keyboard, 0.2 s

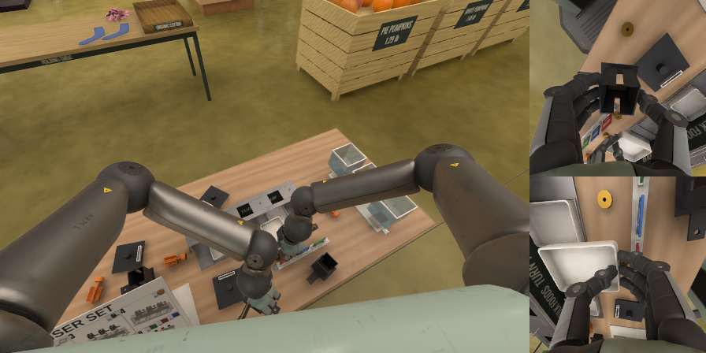R 71 767 264, -7 99 12, 47 14 -87, 0, tips 0 -8 144, 23 7 146, 0 8 146, -23 8 146. L -23 739 106, 0 100 0, -86 -1 51, 47, tips 0 34 145, 23 -31 147, 0 -31 147, -23 -31 147. Base. Camera 864, 0 80 60, 100 0 0

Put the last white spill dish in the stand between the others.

R> a49 f18 w8 e1 L> x14
